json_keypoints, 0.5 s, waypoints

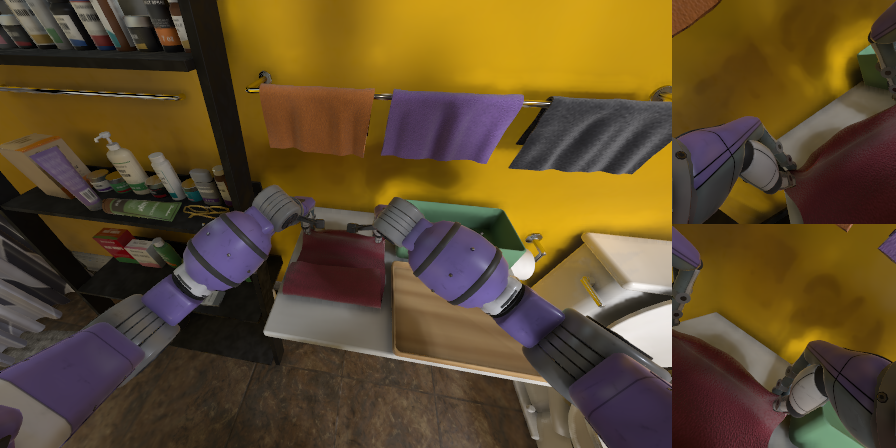R 607 -35 76, 14 0 -99, 99 0 14, 1, tips 15 34 126, 24 49 125, 8 52 126, -10 44 55. L 609 162 75, 14 0 -99, -99 -1 -14, 1, tips 16 -34 126, 25 -49 125, 5 -50 125, -10 -43 56. Base. Head 9 45. Camera 174 13 533, 70 11 -70, 16 -99 0
{"right": {"points": [590.0, -35.2, 194.9, 596.4, -35.2, 74.6, 617.4, -35.2, 77.6], "thumb": [14.7, 34.5, 125.6], "index": [23.9, 49.2, 125.2], "middle": [7.6, 52.1, 125.8], "ring": [-9.9, 43.7, 55.3]}, "left": {"points": [591.8, 161.9, 193.4, 598.2, 161.6, 73.1, 618.8, 161.8, 76.0], "thumb": [15.8, -34.1, 125.5], "index": [25.2, -49.3, 125.3], "middle": [5.4, -50.4, 125.2], "ring": [-9.9, -42.9, 55.7]}, "base": [0.0, 0.0, 0.000], "head": [0.161, 0.779]}

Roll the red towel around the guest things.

{"right": {"points": [515.5, -33.0, 220.3, 539.4, -32.6, 102.3, 558.6, -32.6, 107.9], "thumb": [17.0, 58.7, 116.8], "index": [20.6, 39.2, 121.0], "middle": [5.8, 43.0, 120.6]}, "left": {"points": [515.7, 163.7, 219.5, 539.3, 163.7, 101.5, 558.5, 163.8, 107.0], "thumb": [17.5, -57.4, 117.6], "index": [21.3, -39.9, 121.5], "middle": [5.7, -42.3, 120.7], "ring": [-9.9, -42.6, 55.8]}, "base": [0.0, -0.1, 0.000], "head": [0.163, 0.779]}
